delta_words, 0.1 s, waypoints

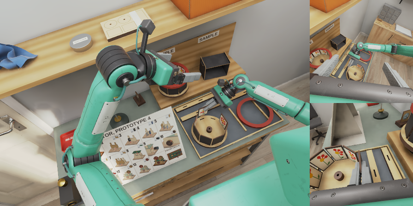R 148 852 521, -79 55 -28, -35 -1 94, 3. L 23 403 391, 68 56 47, 62 -9 -78, 110. Base. Camera 958, -11 82 56, 99 13 0

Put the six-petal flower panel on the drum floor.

R right 2 down 6 near 10 tipaway 0 close 3 L left 1 B500500500
